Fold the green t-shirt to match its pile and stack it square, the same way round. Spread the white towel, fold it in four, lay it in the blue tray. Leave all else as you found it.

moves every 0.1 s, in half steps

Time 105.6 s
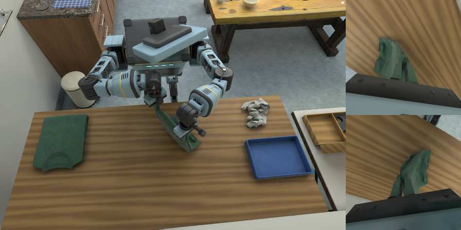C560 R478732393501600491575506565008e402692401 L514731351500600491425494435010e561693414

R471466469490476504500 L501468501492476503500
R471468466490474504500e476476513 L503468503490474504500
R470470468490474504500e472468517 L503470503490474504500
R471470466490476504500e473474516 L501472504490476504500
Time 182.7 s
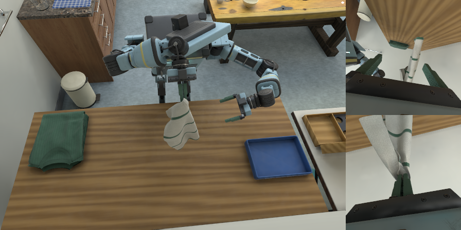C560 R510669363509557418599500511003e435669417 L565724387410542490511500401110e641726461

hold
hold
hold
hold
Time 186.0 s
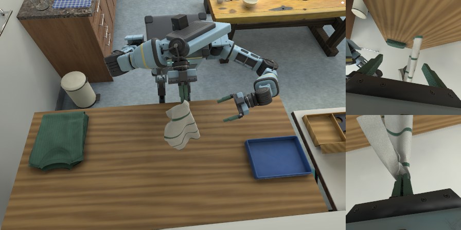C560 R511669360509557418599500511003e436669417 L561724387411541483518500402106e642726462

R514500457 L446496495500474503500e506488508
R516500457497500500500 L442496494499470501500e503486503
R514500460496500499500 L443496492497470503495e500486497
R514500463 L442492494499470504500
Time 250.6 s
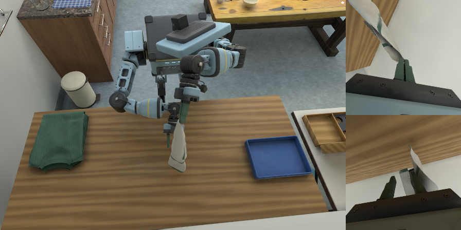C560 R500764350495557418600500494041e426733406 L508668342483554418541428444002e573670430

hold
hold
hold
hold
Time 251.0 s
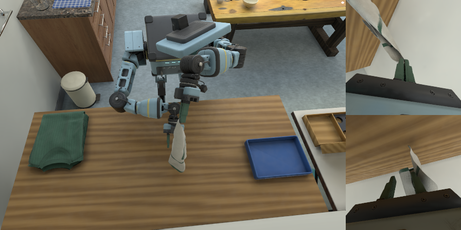C560 R500764350495557418600500494041e426733406 L508668342483554418541428444002e573670430

hold
hold
hold
hold
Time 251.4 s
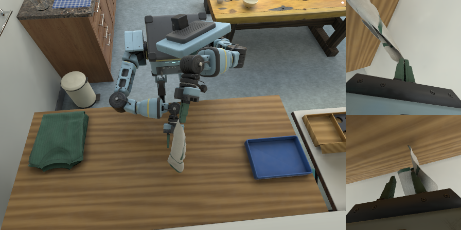C560 R500764350495557418600500494041e426733406 L508668342483554418541428444002e573670430

hold
hold
hold
hold
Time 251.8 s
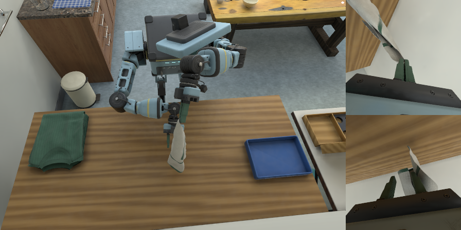C560 R500764350495557418600500494041e426733406 L508668342483554418541428444002e573670430

hold
hold
hold
hold
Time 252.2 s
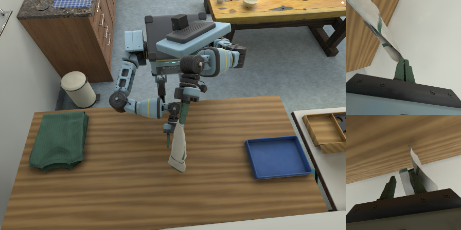C560 R500764350495557418600500494041e426733406 L508668342483554418541428444002e573670430

hold
R500502494
R500504489
R500508486e504494499
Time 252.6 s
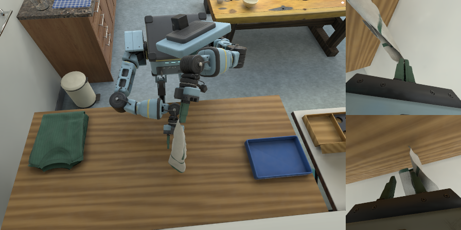C560 R500765349495557418600500495041e426734406 L508668342483554418541428444002e573670430

R498510482500502500500
R500508477
R500510477500500500497
R498510479
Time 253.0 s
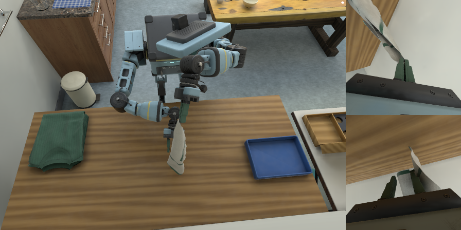C560 R500767344495557418600500494038e427733406 L508668342483554418541428444002e573670430

R500510480
R501510479
R501510479
R498508484
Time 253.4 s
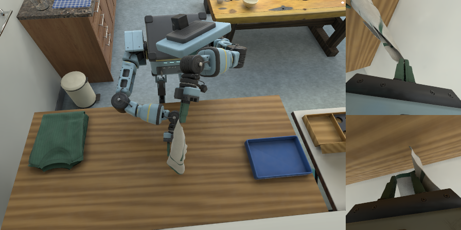C560 R500769339495557418600500494038e429734406 L508668342483554418541428444002e573670430

R500504492
hold
R500500500
hold
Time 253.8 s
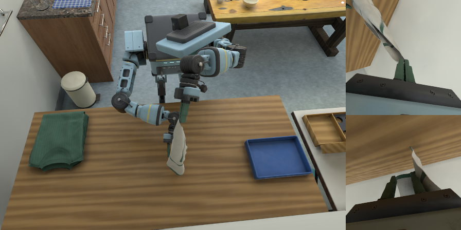C560 R499769339495557418600500494038e429735406 L508668342483554418541428444002e573670430

hold
hold
hold
hold
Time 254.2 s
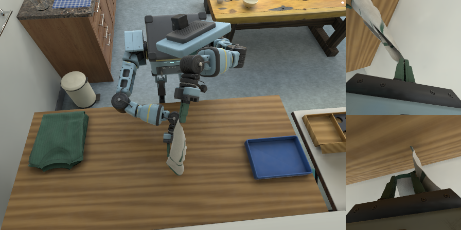C560 R499770339495557418600500494038e429735406 L508668342483554418541428444002e573670430

hold
hold
hold
hold
hold
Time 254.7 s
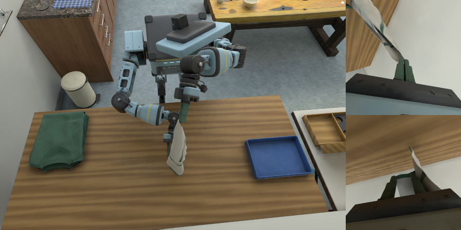C560 R499770339495557418600500494038e429735406 L508668342483554418541428444002e573670430

hold
hold
R500500500500500500490
R501500499
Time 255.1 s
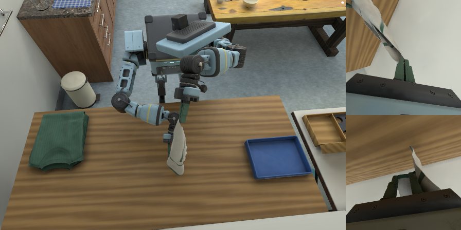C560 R499770339495557418600500494030e429735406 L508668342483554418541428444002e573670430

R501500499500500500488
R503500500
R503500500500500500491
hold
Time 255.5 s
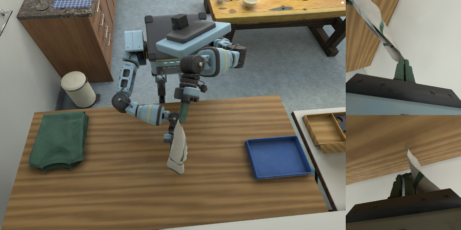C560 R500770338495557418600500494008e429735406 L508668342483554418541428444002e573670430

R501500501
R501500501500500500495
hold
hold
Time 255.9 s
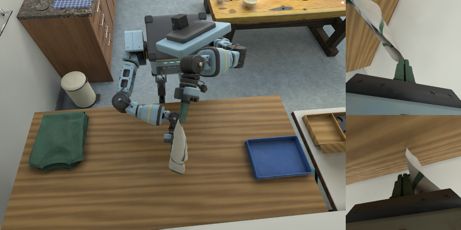C560 R500770339495557418600500494002e429735406 L508668342483554418541428444002e573670430

hold
hold
hold
hold
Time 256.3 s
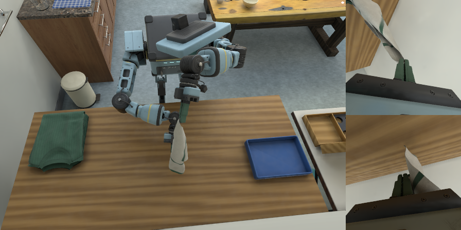C560 R500770339495557418600500494002e429735406 L508668342483554418541428444002e573670430

hold
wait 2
R492498503501496499500 L504504501
R482496507503492500500 L509510503
R469492512504488501500e451486508 L514516503
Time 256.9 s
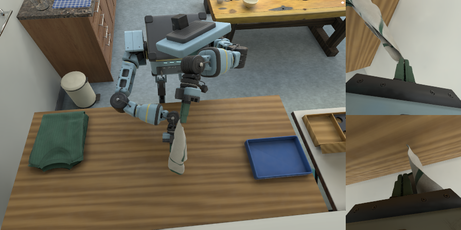C560 R499769339497557418600500496002e426734406 L509668342483554418541428444002e574670430

R461488515504486501500e438482512 L516520504503500500500
R456486516506484500500e434484516 L518520504
R455486515506482500500e432484521 L520520505503502500500
R455482512506482500500 L521522507
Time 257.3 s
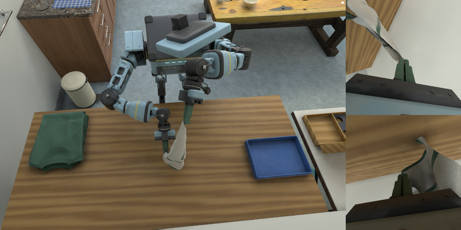C560 R489766343507561421600501509002e412731410 L513673343483556419541429443002e580672429

R458480512506482500500 L521522507
R459480510506482503500 L520522505
R458478509506482503500 L521520507503500500500
R458476509507482501500 L520520508
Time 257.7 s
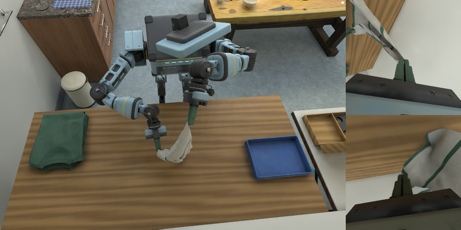C560 R479762345517564425597501523002e399727415 L517678344482556419541430442002e587675429

R459474510507482501500 L520520508501502501500
R461472509506482503500e454470530 L521520507
R462470508504482501500 L523518508503500500500
R462470508504484501500 L521518510
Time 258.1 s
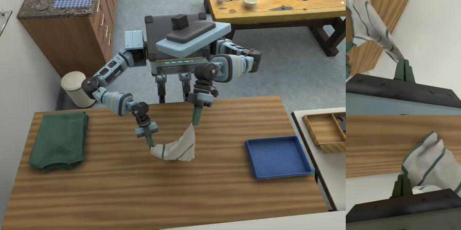C560 R471756347525567430594501534002e389721422 L522682346481557420541430441002e593677430

R465470507506484503500 L518518510
R473476505504488501500 L516512504500502500500
R484484502503492500500 L510508501
L504504501
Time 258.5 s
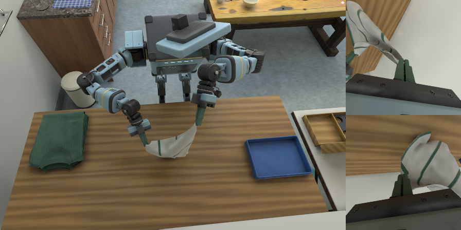C560 R465751348531570436590500544002e384718427 L525685347481558421540431440002e597679431

hold
R499500499
hold
R500500500
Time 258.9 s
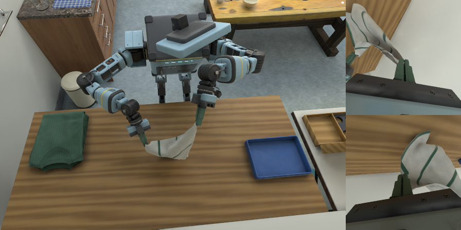C560 R464750348532570436590500545002e384718427 L526685348481558421540431440002e597679431

hold
hold
hold
hold
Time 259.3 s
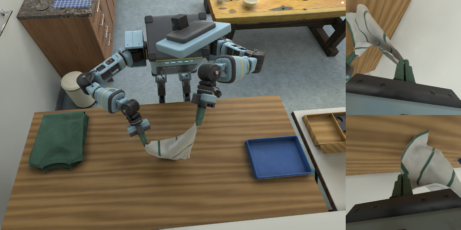C560 R464750348531570436590500544002e384718427 L526685348481558421540431440002e597679431

hold
hold
hold
hold
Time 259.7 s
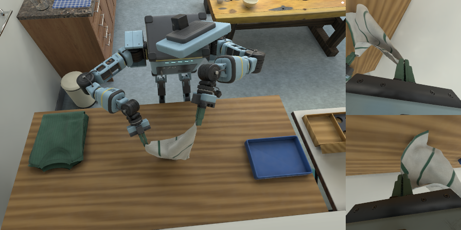C560 R464750348531570436590500544002e384718427 L526685348481558421540431440002e597679431

hold
hold
hold
hold
R497496500500498503500 L504502501503496506500
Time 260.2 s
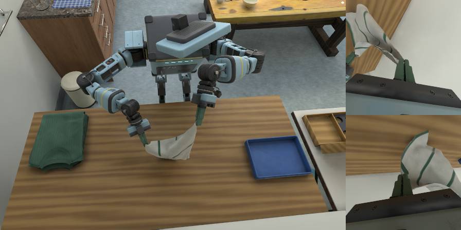C560 R464750348531570436589501545002e384718427 L526685348481558421541431440002e597679431

R497492500499496504500 L506502503504490513500
R496484501497496506500 L510504504506486520500e510500504
R493480501499496507500 L511506506507482524500
R493478501497494509500 L513508507507480527500
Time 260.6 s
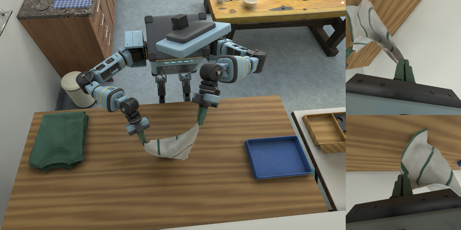C560 R463747348530571436588505548002e384716427 L528686349481559421558442443002e599679431

R493478501497494509500 L513510507509480528500
R493478501497494509500 L513508507509480528500
R493478501497494509500 L513508507509480528500
R493480501497494509500 L513508507507480527500
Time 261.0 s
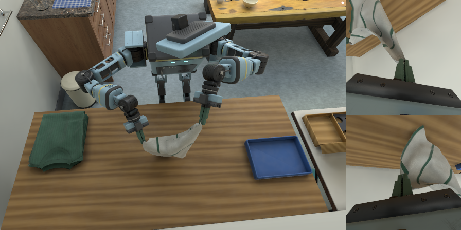C560 R461742349528572436585512552002e383714427 L531688350480560422577461450002e603682431

R493480501497494509500 L511508506507478527500
R493478501497494509500 L511508506509478528500
R493480501497494509500 L511508506509480528500e516504507
R494480500497494509500 L513508507507480530500e517508505
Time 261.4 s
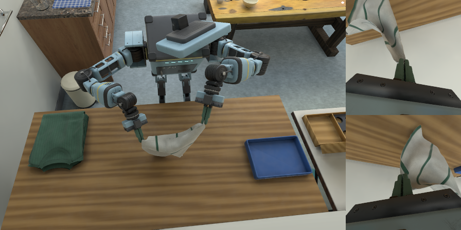C560 R460738349527572436582518555002e383712427 L533690351480560423589479460002e606684432

R494478503497494509500 L513508507509480528500e516512504
R494480503496494510500e500482503 L511510506509480528500e514514503
R493480501494492511500 L510508507507480527500e511508503
R494478500495490514500 L510508507507480527500
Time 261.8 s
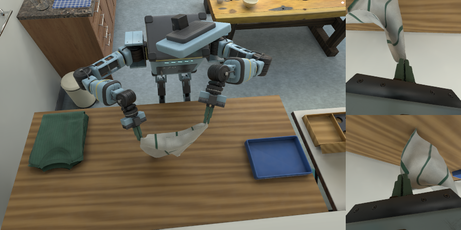C560 R458732349525572435576527559002e383709428 L536692353479560423597504476002e609686433

R496480501496490516500 L510510507509480528500
R496482501496488516500 L510510507510480527500
R494480503495488517500 L511510506510480527500
R494480503493488516500 L511510506509480528500
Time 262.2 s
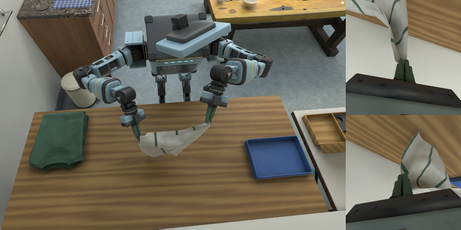C560 R457729349521573435568537563002e384706428 L538694354477561424597524491002e611689433

R496480501495488514500 L510510507509480528500
R494480503496490516500 L510510507509478528500
R494480503495490517500 L510510507509478525500
R496482501495488517500 L510510507509480525500
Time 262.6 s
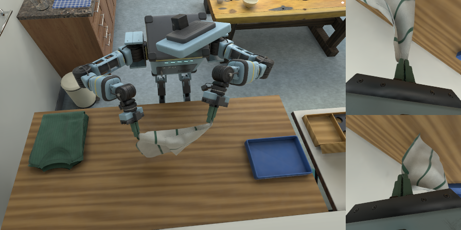C560 R456724350518572433555549568002e384704428 L540696356477561424588546510002e614693434

R496482501496488516500 L510510507509480528500e511508506
R496482501495488514500 L510510507509480528500
R496482501493488516500 L510508507509480528500
R496480501495490517500 L509508506509480528500
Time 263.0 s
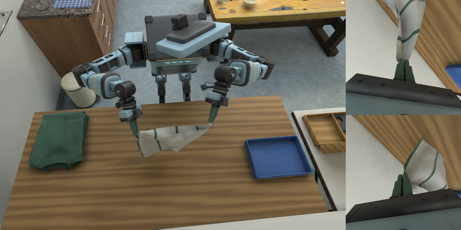C560 R455720350516571432544556570002e384702428 L542698357475561425575561525002e617695435

R499482501496490516500 L509510506510480527500
R499484501497488514500 L510510507510480527500
R497484503497488514500 L509508508510478527500
R497484503497488514500 L509508508510478527500
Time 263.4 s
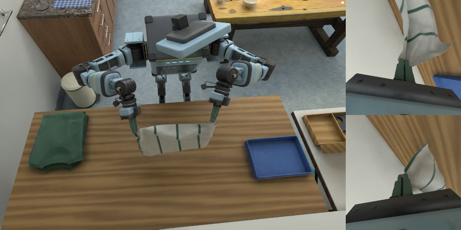C560 R455716351513571431529563572002e385700427 L545701359474561425553573542002e619698436

R496484501496488516500 L507510507509480528500
R496484501496490516500 L509510506507480527500e510506507
R497484503497490514500 L510510507510480527500
R497486503497488514500 L509508508510480527500
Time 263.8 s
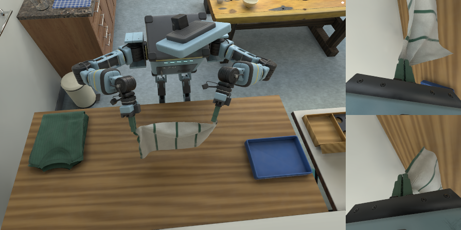C560 R454712351511571431515568572002e386698427 L547703361473561426529579554002e622701437

R499488501497488514500 L509508506510480527500
R499486501497488514500 L509508506509478528500
R499484501496488516500e503484503 L509508508509478528500
R499484501496490516500 L509508508510480527500
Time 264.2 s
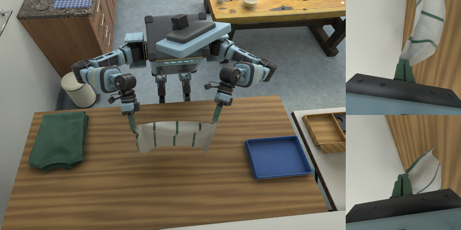C560 R454709351509571430501570571002e386695428 L548704362472561426503578562002e624704439

R499486504497490514500 L509508506509482525500
R499492501497492511500 L506506503506486520500
R499496501499494507500 L503504503504490513500
R499498501
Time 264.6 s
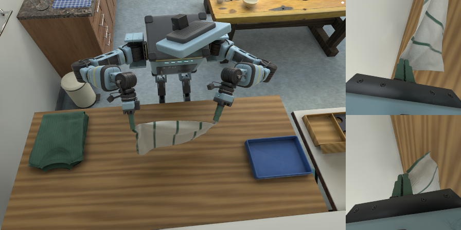C560 R453707352508570429492571570002e387694428 L550706363471560426486574565002e625706440

hold
hold
hold
hold
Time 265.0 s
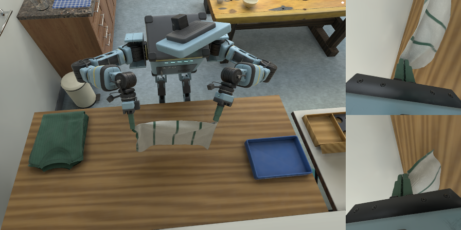C560 R453707352508570429492571570002e386694428 L550706363471560426486574565002e625706440

hold
hold
hold
hold
